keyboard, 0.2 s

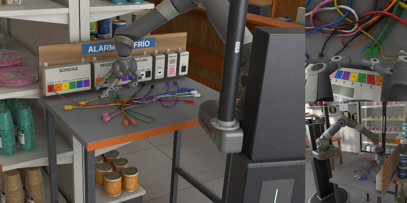R -102 642 1817, 0 91 41, -91 16 -37, 22, tips 0 -24 158, 30 122 159, 0 22 160, -30 124 158. Camera 687, 2 36 93, 100 -4 0

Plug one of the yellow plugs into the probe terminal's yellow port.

> a6 r26 s3 q4 j1 index 0 1 -1
